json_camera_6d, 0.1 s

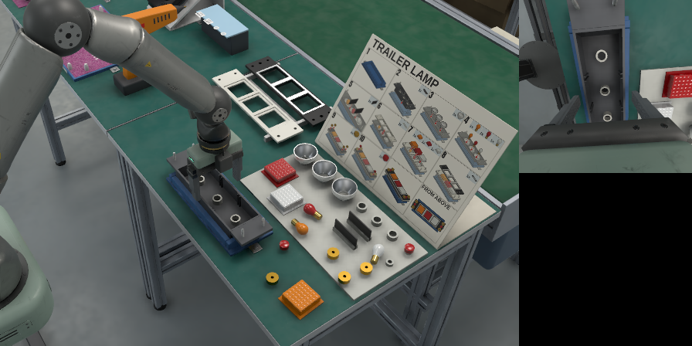R -94 25 1424, 0 71 70, 81 -41 42, 95. Base. Camera 1089, 1 -71 -70
{"arm": {"position": [-0.094, 0.025, 1.424], "rotation": [-0.582, -0.574, 0.577, 0.813, -0.406, 0.417], "gripper": 0.095}, "base": [0.000, 0.000, 0.000]}

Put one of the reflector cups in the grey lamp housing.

{"arm": {"position": [-0.073, 0.000, 1.421], "rotation": [-0.650, -0.520, 0.554, 0.759, -0.466, 0.454], "gripper": 0.095}, "base": [0.000, 0.000, 0.000]}
